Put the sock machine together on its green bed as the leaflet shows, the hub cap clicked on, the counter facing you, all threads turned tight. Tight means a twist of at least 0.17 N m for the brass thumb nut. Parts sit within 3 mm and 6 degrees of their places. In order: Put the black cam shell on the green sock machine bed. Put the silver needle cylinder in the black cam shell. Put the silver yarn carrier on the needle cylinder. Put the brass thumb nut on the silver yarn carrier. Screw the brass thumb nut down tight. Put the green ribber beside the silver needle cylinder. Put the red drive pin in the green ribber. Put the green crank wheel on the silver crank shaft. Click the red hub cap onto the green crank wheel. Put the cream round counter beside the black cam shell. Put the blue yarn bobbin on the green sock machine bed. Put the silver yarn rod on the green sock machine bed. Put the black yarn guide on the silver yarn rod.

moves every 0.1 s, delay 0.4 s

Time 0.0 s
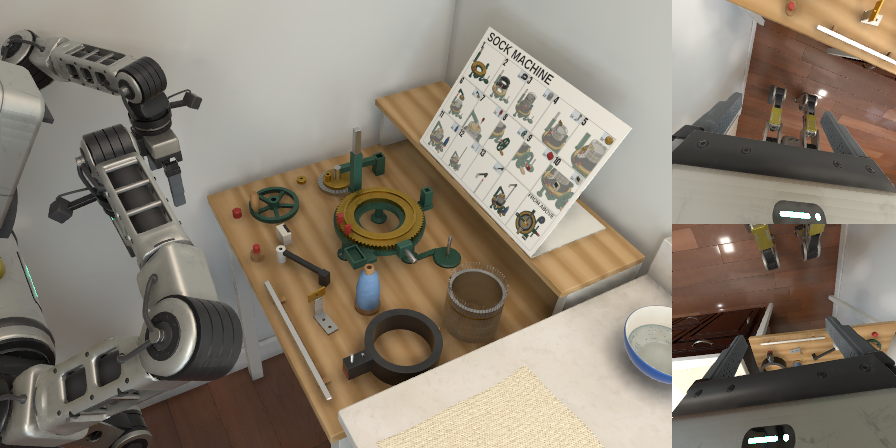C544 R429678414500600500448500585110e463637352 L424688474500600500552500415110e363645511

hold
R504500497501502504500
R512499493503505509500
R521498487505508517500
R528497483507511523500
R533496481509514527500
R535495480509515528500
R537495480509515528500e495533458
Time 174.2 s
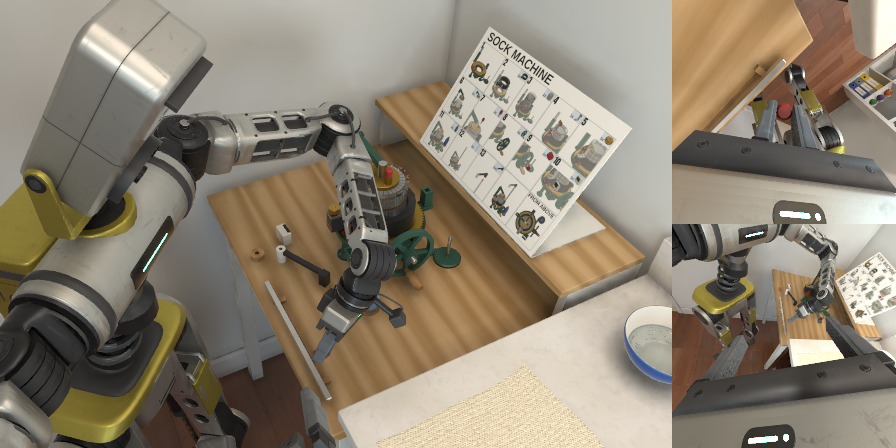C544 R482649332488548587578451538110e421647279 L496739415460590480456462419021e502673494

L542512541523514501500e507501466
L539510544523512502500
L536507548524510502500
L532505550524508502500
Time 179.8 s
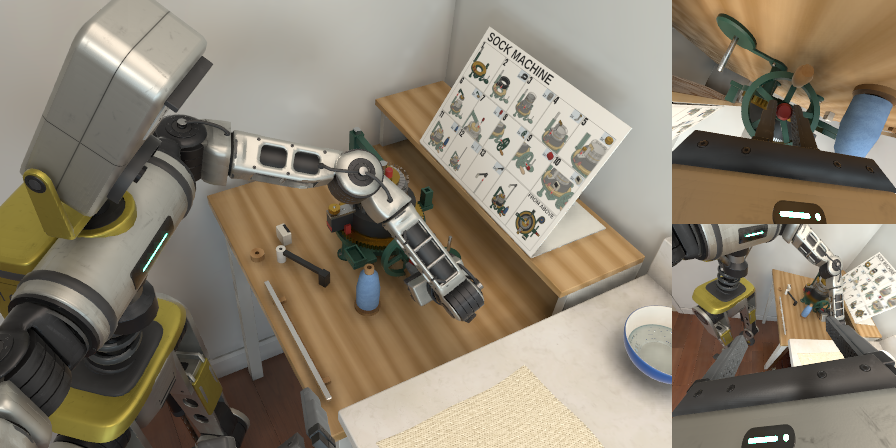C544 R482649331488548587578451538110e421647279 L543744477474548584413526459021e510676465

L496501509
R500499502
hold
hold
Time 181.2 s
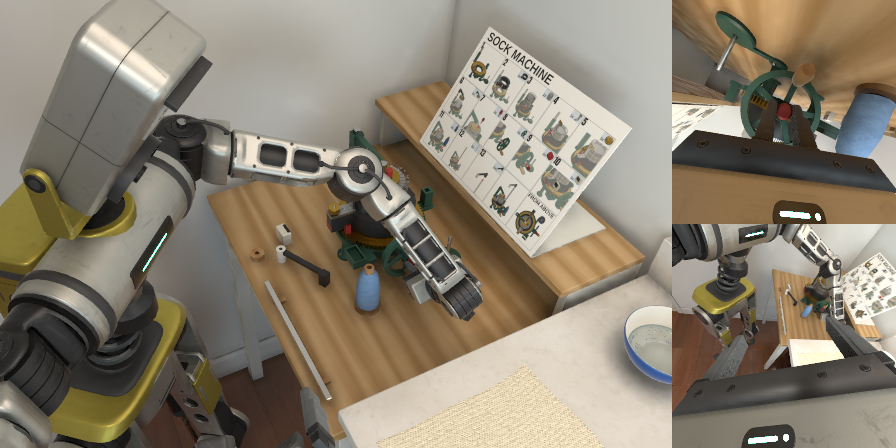C544 R482649332488548587578451538110e421647279 L543744477474548584413526459021e510676466

hold
L500500499
hold
hold
hold
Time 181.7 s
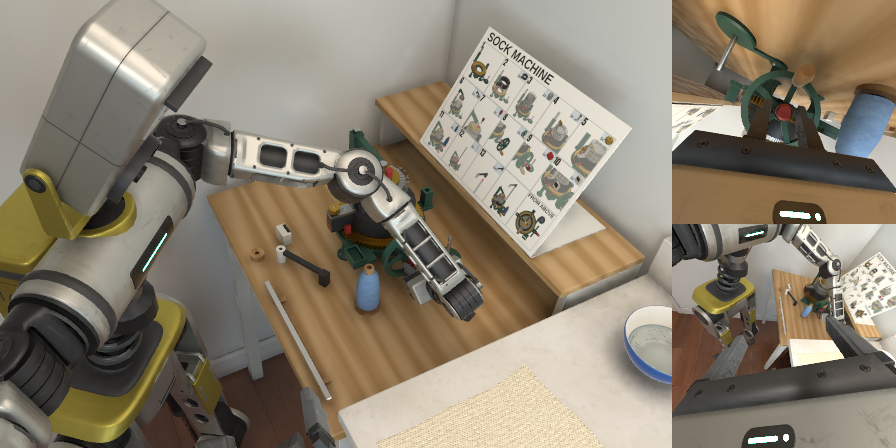C544 R482649332488548587578451538110e421647279 L543744477474548584413526459033e510676465

L504497490
L508495480499500500500
L505496474497501500500
L498499471494502501500
L484505466486503503500e503487507
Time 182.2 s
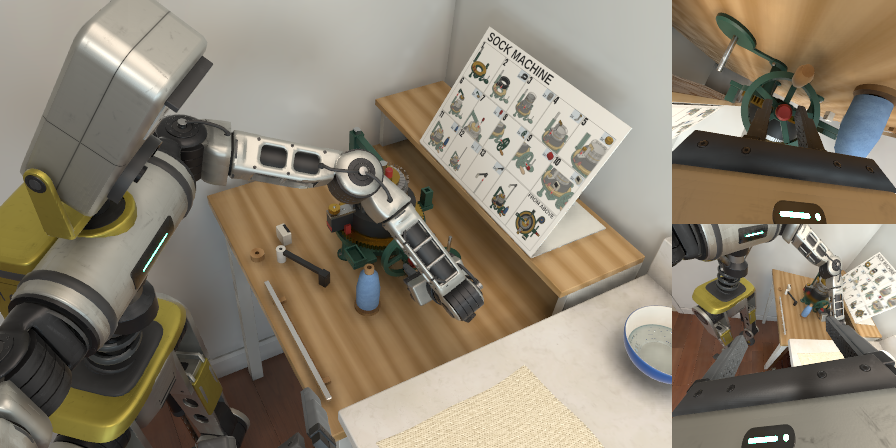C544 R482649332488548587578451538110e421647279 L543744476474548584413526459033e510676465

L470511461479504504523e503485522
L462511458476504504500e501487527
L459508456474504505500e499491526
L457503455474503505500e497494526
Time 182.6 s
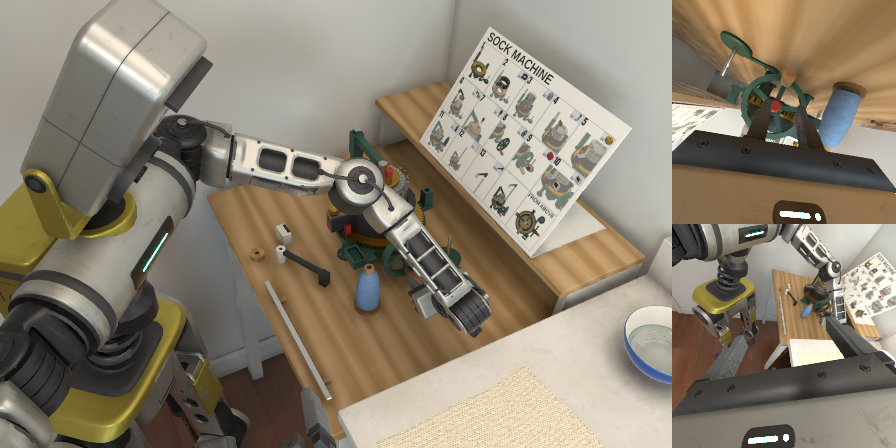C544 R482649331488548587578451538110e421647279 L543743464475554580411521459033e510676459

L457499455473501504500e496497525
L456495456472499504500e494497528
L454491458472497505500
L453487463471493506500
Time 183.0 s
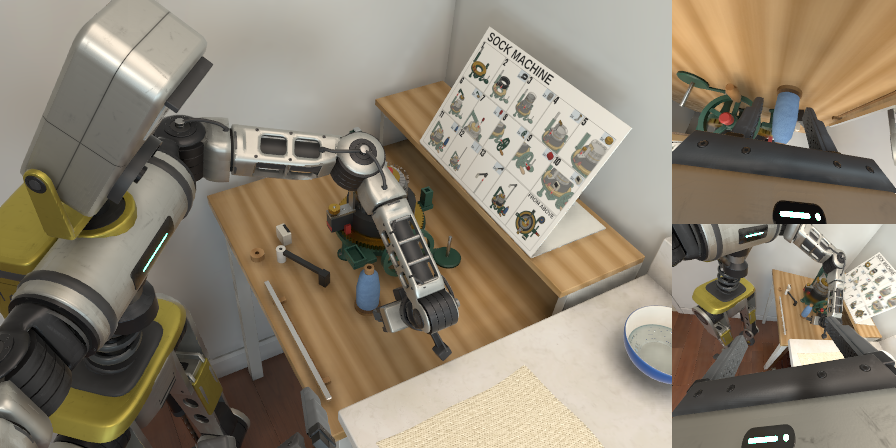C544 R482649332488548587578451538110e421647279 L526747446475578558408499461056e511671469

L454485470471489506500
L459485482474486506500
L466487492477484506500
L477490497483486505500
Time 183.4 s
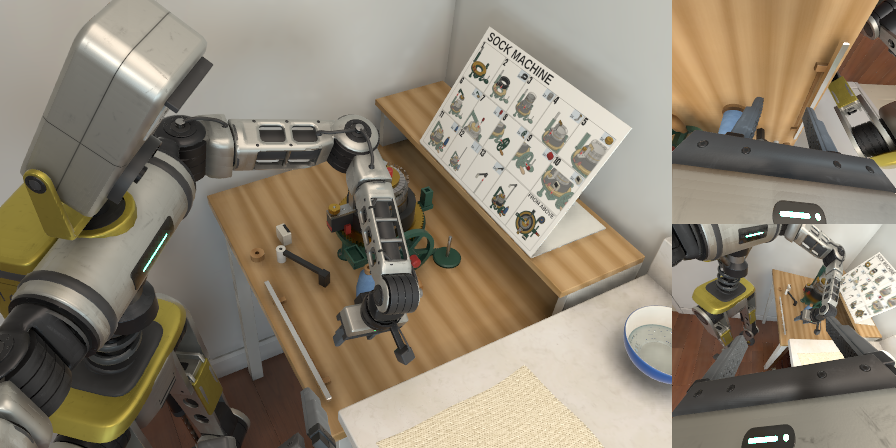C544 R482649331488548587578451538110e421647279 L506744427469592522409478465056e508670480

L486493499489490504500
L493497500
L497500501498499501500
L500500500
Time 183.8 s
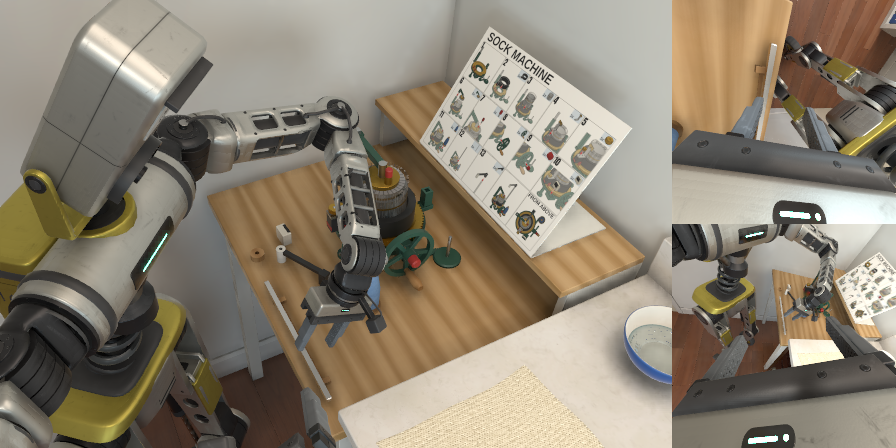C544 R482649332488548587578451538110e421647279 L490738421461590481420456459056e500672498

hold
hold
hold
hold
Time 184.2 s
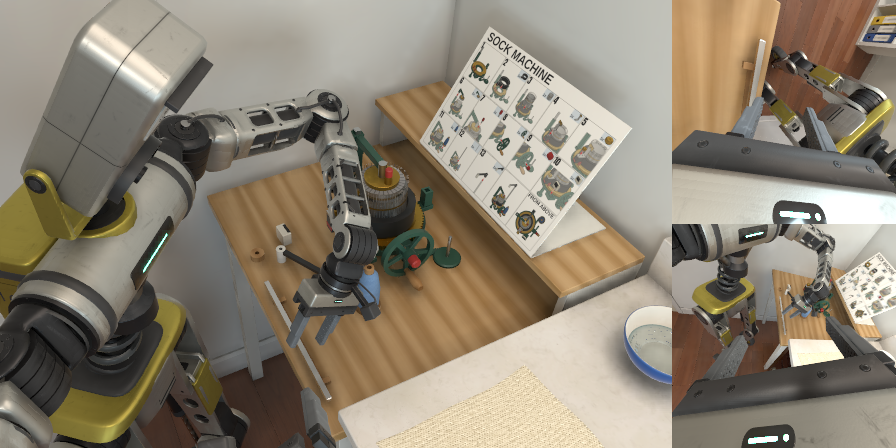C544 R482649331488548587578451538110e421647279 L487737421460587472424451457056e495672505

Le495513501
Le491523501
L499501501e489525502
Le489524500
Le489524499
Le489524497
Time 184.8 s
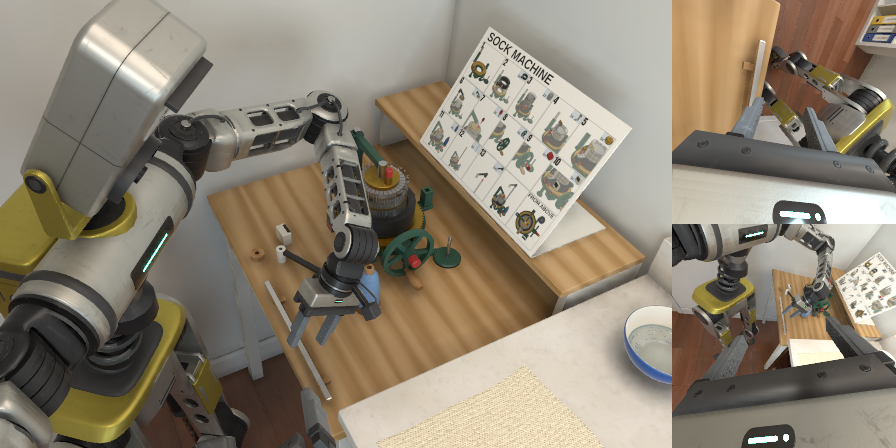C544 R482649331488548587578451538110e421647279 L487737421459587472424451458056e494674505

Le488525495
L500500499e487526494
Le486526492
Le485526491
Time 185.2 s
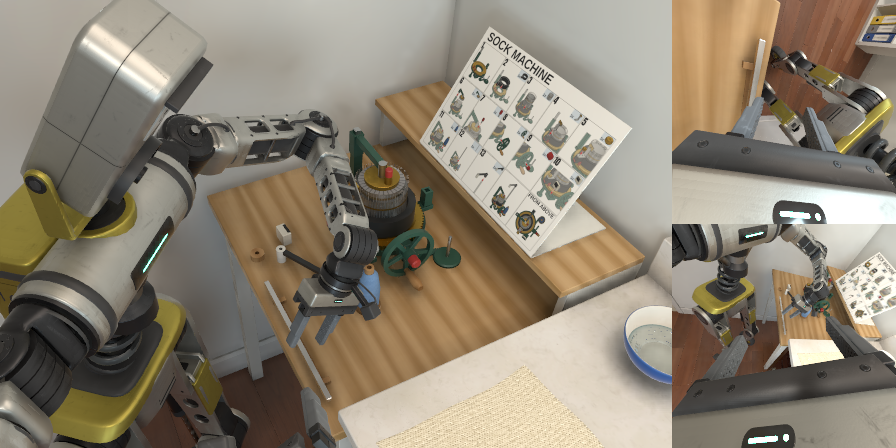C544 R482649332488548587578451538110e421647279 L487737421459587472424451457056e489685506

Le485527489
Le484528486
Le483528483
Le482527480
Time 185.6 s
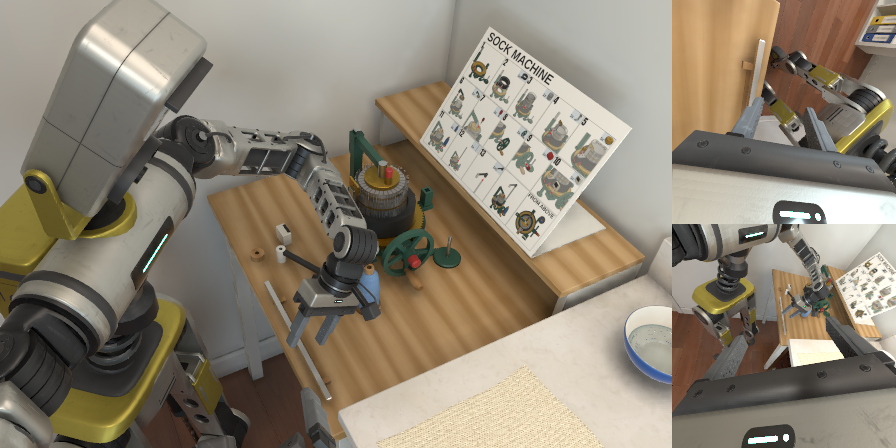C544 R482649332488548587578451538110e421647279 L487737421460587472424451457056e484696504

Le484524480
hold
hold
hold
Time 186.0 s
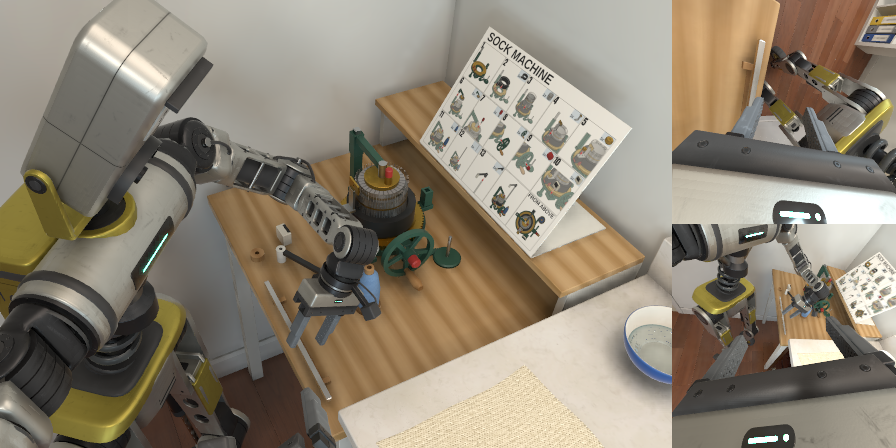C544 R482649331488548587578451538110e421647279 L487737421460587472424451457056e476708498

L497500508498494501500
L493499517496487503500
L490500528494480505500
L490501536493475506500
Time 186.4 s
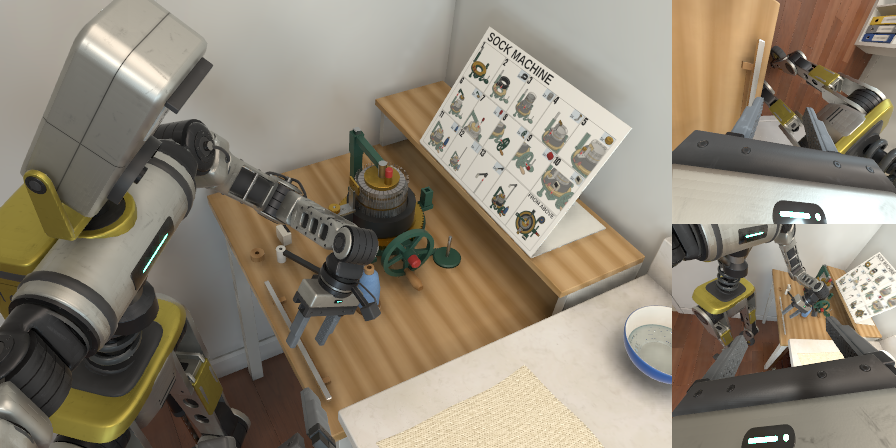C544 R482649331488548587578451538110e421647279 L487737421459587472424451457056e472714493

L491503541496475505500
L493505542500476504500e447473534
L495507546502475505500e444479520
L496510553505474505500e442484510
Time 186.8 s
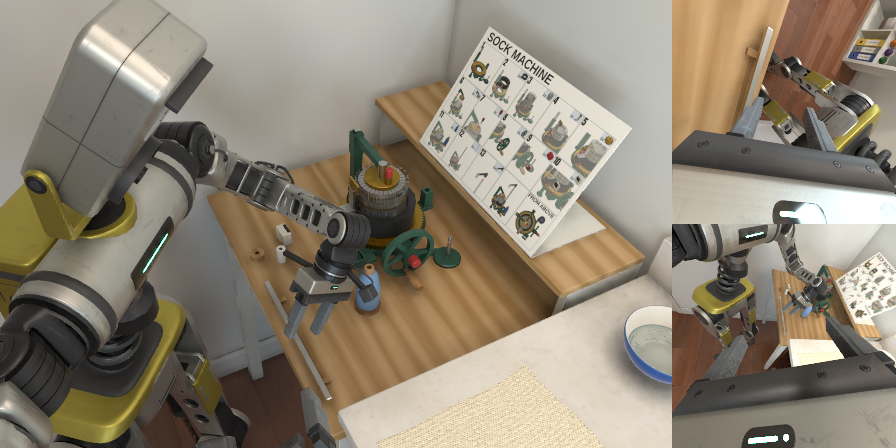C544 R482649331488548587578451538110e421647279 L485737428462584460435445447056e462712504

L496513558508474504500
L495514559511475504500
L494514559514476504500
L493514560516477503500e465493491
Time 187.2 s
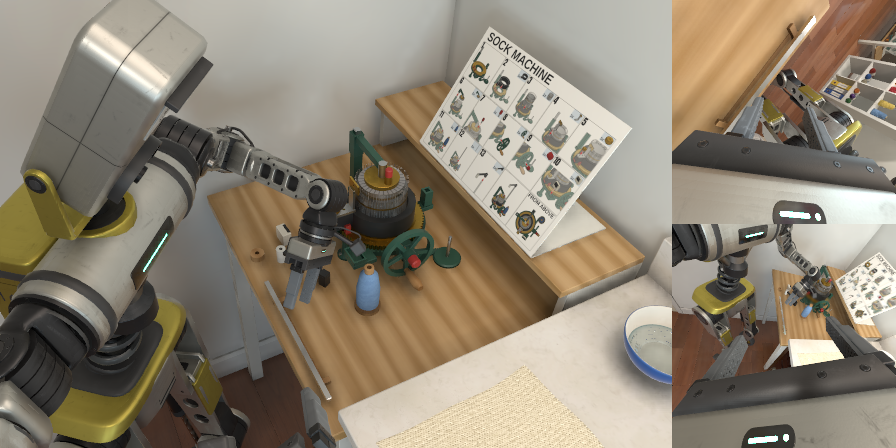C544 R482649331488548587578451538110e421647279 L482739447475580446463440429056e438701520

L490514561518478503500e468503484
L486513561521479503500e472510479
L484512558523480503500e476508480
L483511554523482503500e480503484
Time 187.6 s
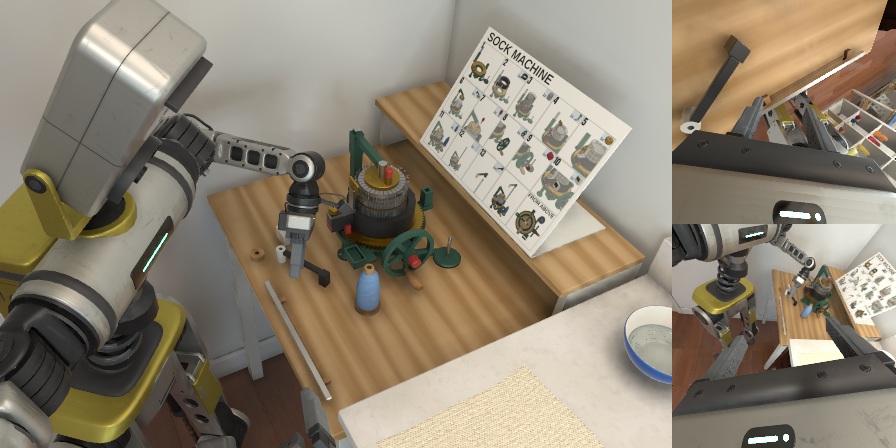C544 R482649331488548587578451538110e421647279 L481744473491587452497451413056e417695520

L485508545519485502500e486507484
L489506532514489502500e492509487
L494504517508494501500
L498502506
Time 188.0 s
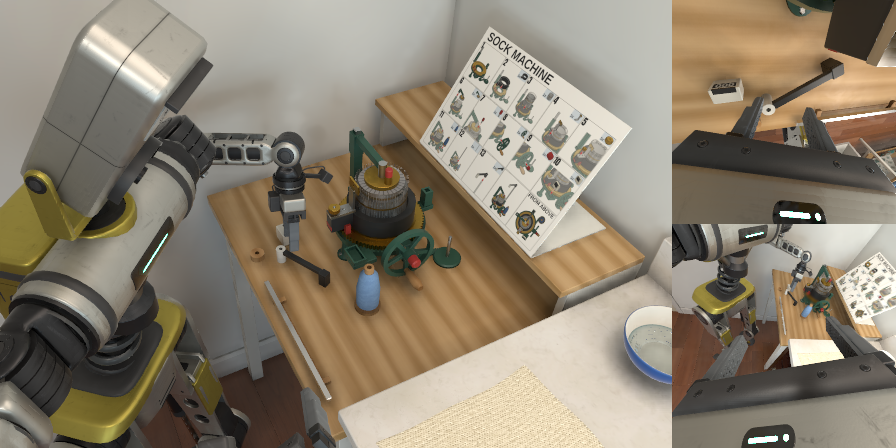C544 R482649331488548587578451538110e421647279 L476749499500598478527479406056e404697513

hold
hold
hold
hold
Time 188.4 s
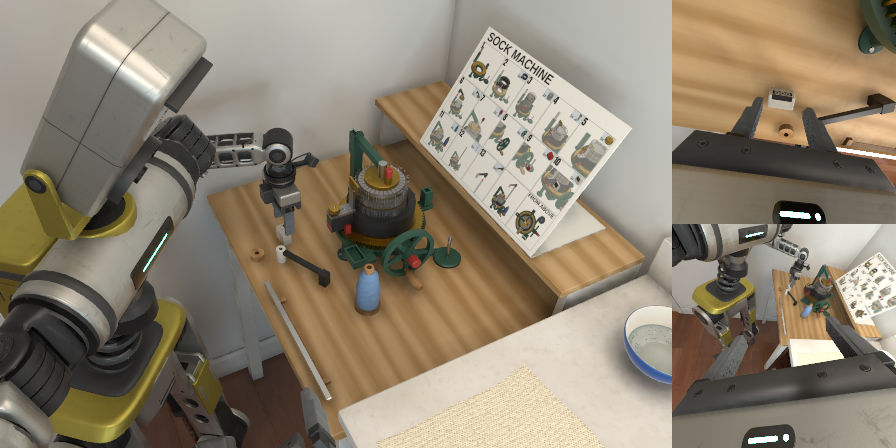C544 R482649331488548587578451538110e421647279 L472751514500600499543499410056e400698509

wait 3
L499507499501497500500
L498515499501495500500
L499517499500496500500
L500515500
L500514500
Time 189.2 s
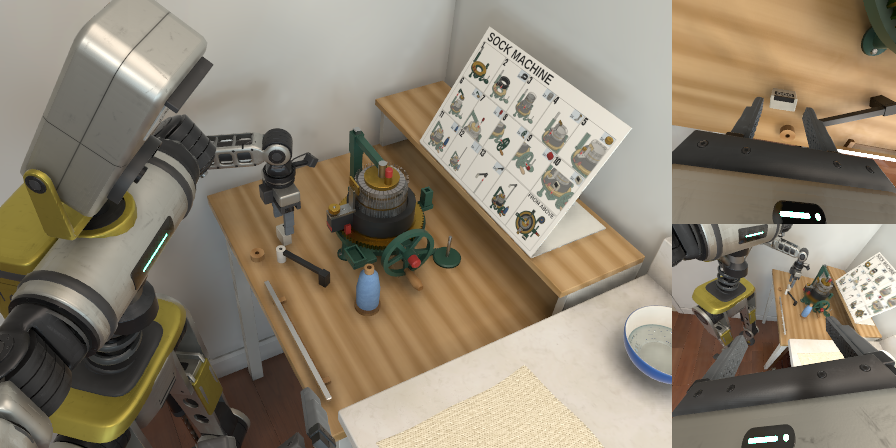C544 R482649332488548587578451538110e421647279 L472752514500600500543500410056e400699508

L499512500
L500507500
hold
hold
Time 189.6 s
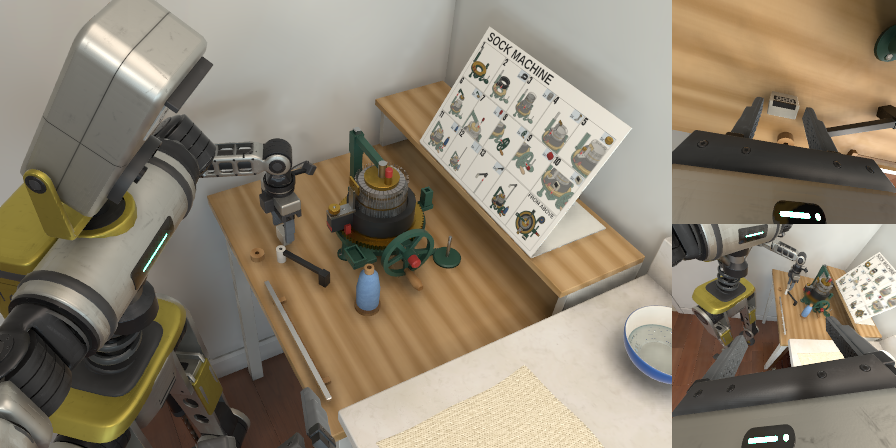C544 R482649332488548587578451538110e421647279 L471758514500600500548500412056e399701506

L500499500500500500460
L500500500500500500460
L500500500500500500460
L500500500500500500490
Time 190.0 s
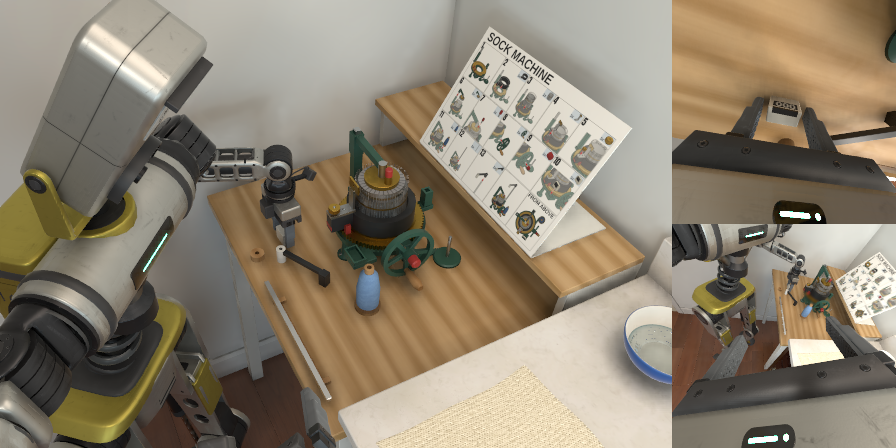C544 R482649332488548587578451538110e421647279 L471762514500600500548500412056e400702505

L499500500500500501490
L499500500500500501490
L500500500500500500500
hold
